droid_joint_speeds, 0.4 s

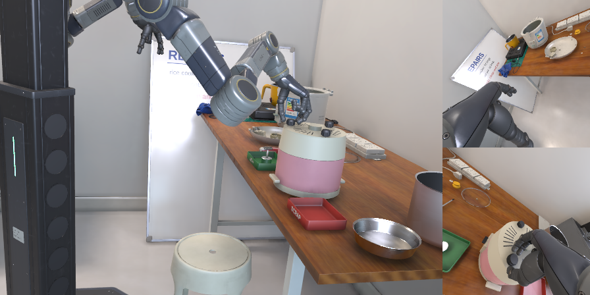R joints 78 47 -75 106 17 -93 58, 456 -421 214, 1 1 -100, 63 -78 0, 31, tips 15 24 124, 24 70 125, 6 70 126, -10 40 66, -22 39 59. L joints 48 66 -59 108 47 -97 37, 513 217 348, 0 0 -100, -100 0 0, 96, tips 15 12 123, 23 -106 124, 6 -106 125, -10 -40 66, -21 -39 60. Torso joints 639. Base. Camera -701 -907 460, 81 51 -28, 55 -83 9

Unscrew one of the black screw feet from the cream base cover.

[-0.39, 0.00, 0.15, -0.20, -0.27, -0.50, 0.72, 0.67, 0.000, 0.000, 0.000, 0.000, 0.000, 0.000, 0.000, 0.000, 0.000, 0.000, 0.000, 0.000, 0.000, 0.000, 0.000, 0.00, 0.00, 0.00, 0.01, 0.00, -0.01, 0.00, 0.00, 0.000, 0.000, 0.000, 0.000, 0.000, 0.000, 0.000, 0.000, 0.000, 0.000, 0.000, 0.000, 0.000, 0.000, 0.000, 0.000, 0.000, 0.000, 0.000]
